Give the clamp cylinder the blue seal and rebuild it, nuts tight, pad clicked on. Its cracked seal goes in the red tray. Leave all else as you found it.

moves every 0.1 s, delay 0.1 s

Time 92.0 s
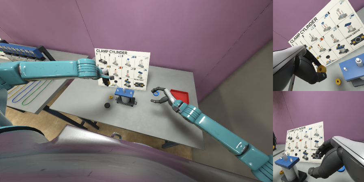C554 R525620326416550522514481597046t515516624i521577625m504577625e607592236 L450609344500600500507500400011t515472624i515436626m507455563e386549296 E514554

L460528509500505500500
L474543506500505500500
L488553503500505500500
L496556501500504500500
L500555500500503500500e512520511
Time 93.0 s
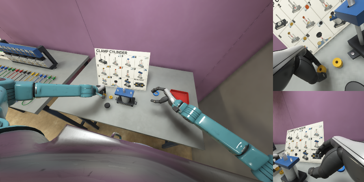C554 R525620326416550522514481597046t515516624i521577625m504577625e607592236 L435652347500600500494500400011t515472624i515436626m507455563e384560289 E514554

L500508500
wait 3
Lt500492498i501508498
Lt500499500i500500501
Lt500501500i500499500
Lt500501500i500499500
Lt500502500i500498499
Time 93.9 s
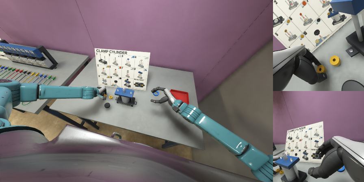C554 R525620326416550522514481597046t515516624i521577625m504577625e607592236 L435655347500600500494500400013t515473625i515435626m507455563e385562290 E514554

Lt500503500i500497500
Lt500508499i500490499m500502503
Lt500507500i500489499m500501503
Lt500504500m500502507
Li500498500m499500506
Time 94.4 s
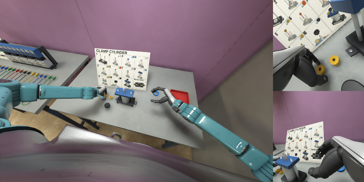C554 R525620326416550522514481597046t515516624i521577625m504577625e607592236 L435655347500600500494500400025t515481624i515425625m507456566e385562290 E514554

L500492501500501500500i500502500m499500506
L500478501m500499504
L500463500500502500500
L499451500500502500500
L499445500500502500500
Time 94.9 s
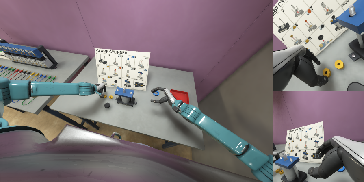C554 R525620326416550522514481597046t515516624i521577625m504577625e607592236 L435644347500600500492500400025t515481624i515425625m507456574e383558288 E514554

L500443500500503500500
L504444499499503500500
L510445498499503500500
L523453496500504500500
L537466492500504500500e509496516
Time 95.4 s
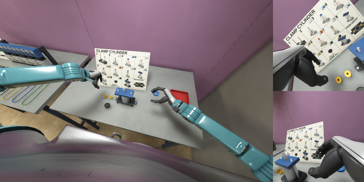C554 R525620326416550522514481597046t515516624i521577625m504577625e607592236 L438614347500600500487500401025t515481624i515425625m507456574e376546283 E514554

L548480490499504500500e520502529
L554492489499504500500
L555500488500504500500
L555503487500504500500
L549503488500503500500
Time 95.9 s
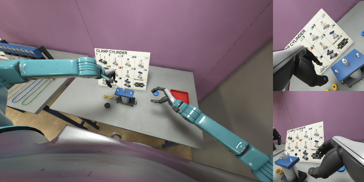C554 R525620326416550522514481597046t515516624i521577625m504577625e607592236 L464607341500600500479500402025t515481624i515425625m507456574e386548296 E514554

L539503491500502500500e532508524
L524501495
L510500498
hold
hold
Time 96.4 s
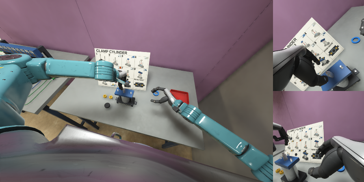C554 R525620326416550522514481597046t515516624i521577625m504577625e607592236 L478608338500600500477500403025t515481624i515425625m507456574e400552307 E514554

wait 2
Lt500503501i501496502m499500505
Lt500513502i503486502m499495523
Lt500523500i506476500m498478541
Lt500526498i507478499m497446544
Lt500519497i506484498m499449527
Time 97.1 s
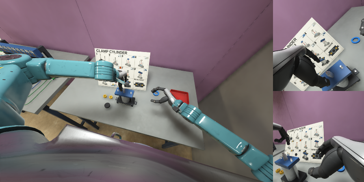C554 R525620326416550522514481597046t515516624i521577625m504577625e607592236 L478608338500600500477500403047t515493626i518411627m505452599e400552307 E514554

Li503492498m503460508
hold
Lm502492499
L500502500t500498501i500502501m501503500
L500511500t500492501i500507500m501510500
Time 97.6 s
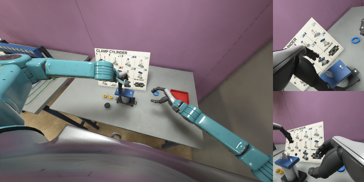C554 R525620326416550522514481597046t515516624i521577625m504577625e607592236 L478608338500600500477500403096t515512623i523397625m506395625e400552307 E514554

L500521500t500489501i501511500m500512500
L500528500t500487501i501509500m500510500
L500530501t500496501i500498500m500499500
L500527501t500505499i500501500m500501500
L500522500t500503498i500502499m500502499
